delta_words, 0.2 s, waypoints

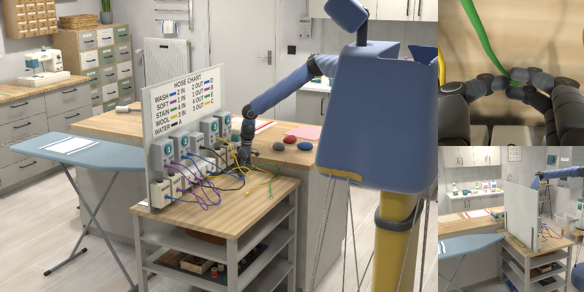R 104 1105 2793, -12 99 5, -52 -2 -85, 0, tips 0 -13 159, 15 6 161, -15 2 157. Base. Camera 1134, -1 32 95, 100 2 0

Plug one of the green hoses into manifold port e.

R right 1 down 15 near 1 tipaway 0t500507496i500491496m500502501 B500500500
